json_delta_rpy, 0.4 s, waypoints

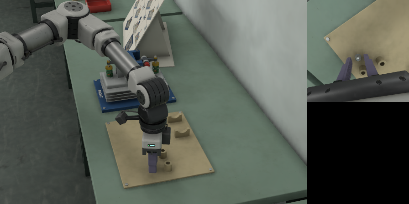R 607 -218 880, 0 0 -100, 62 79 0, 32. Base. Camera 82 -1001 1695, 47 69 -55, 83 -56 -1

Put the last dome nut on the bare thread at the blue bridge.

{"arm": {"position": {"x": 0.2, "y": 0.8, "z": -8.9}, "rotation": {"roll": -0.1, "pitch": 0.1, "yaw": 0.0}}}
